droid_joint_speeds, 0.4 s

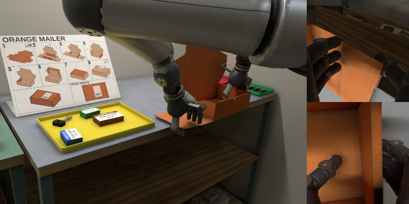R joints 108 25 -123 93 -60 -2 -127, 631 -165 25, 30 -5 -95, 24 -96 13, 50, tips 0 -34 145, 23 34 146, 0 34 146, -23 33 146. L joints 103 59 -122 120 -37 4 77, 488 155 11, 17 -52 -84, -27 79 -55, 50, tips 0 35 145, 23 -33 147, 0 -33 147, -23 -34 146. Torso joints 681. Base. Camera -157 633 367, 83 -44 -33, -45 -89 5

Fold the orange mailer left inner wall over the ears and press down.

[0.01, 0.00, 0.00, 0.01, 0.00, 0.00, 0.00, 0.49, 0.000, 0.000, 0.000, 0.000, 0.000, 0.000, 0.000, 0.000, 0.000, 0.000, 0.000, 0.000, 0.36, 0.01, 0.03, 0.25, -0.12, 0.03, -0.76, 0.50, 0.000, 0.019, 0.000, 0.000, -0.012, 0.000, 0.000, -0.015, 0.000, 0.000, -0.010, 0.000, -0.002, 0.000, 0.000, 0.000]
